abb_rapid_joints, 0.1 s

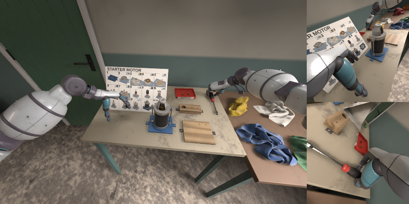R joints 103 39 -98 43 134 -52 -100, 952 -396 28, 33 -8 -94, 21 98 -1, 19, tips 15 30 154, 23 84 155, 9 56 79. L joints 49 56 -22 116 80 -71 5, 618 245 126, -18 -25 -95, -81 58 0, 111, tips 21 8 153, 34 -123 155, 9 -124 154. Torso joints 465. Base. Camera 206 8 609, 72 7 -69, 9 -100 0
T_ROB_R: MoveAbsJ [103.4,39.4,-97.7,43.3,134.2,-51.8,-100.0], vmax, fine, tool0;
T_ROB_R: g_MoveTo 19.4;
T_ROB_R: Set_thumb [15.4,30.4,153.5];
T_ROB_R: Set_index [23.3,84.2,155.2];
T_ROB_R: Set_middle [9.1,56.1,78.9];
T_ROB_L: MoveAbsJ [49.1,56.2,-22.2,115.6,79.6,-70.5,5.4], vmax, fine, tool0;
T_ROB_L: g_MoveTo 110.7;
T_ROB_L: Set_thumb [20.9,7.5,152.9];
T_ROB_L: Set_index [33.6,-123.5,154.7];
T_ROB_L: Set_middle [8.9,-123.7,154.5];
Set_torso [465.1];
Set_base [0.0,0.0,0.0];

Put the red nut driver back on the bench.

T_ROB_R: g_MoveTo 30.4;
T_ROB_R: Set_thumb [20.1,22.7,153.5];
T_ROB_R: Set_index [22.3,92.9,155.2];
T_ROB_R: Set_middle [9.1,55.9,86.2];
T_ROB_L: g_MoveTo 110.9;
T_ROB_L: Set_thumb [20.6,7.0,153.2];
T_ROB_L: Set_index [33.4,-123.6,154.8];
T_ROB_L: Set_middle [9.0,-123.6,154.5];
Set_base [-0.1,-0.1,0.0];
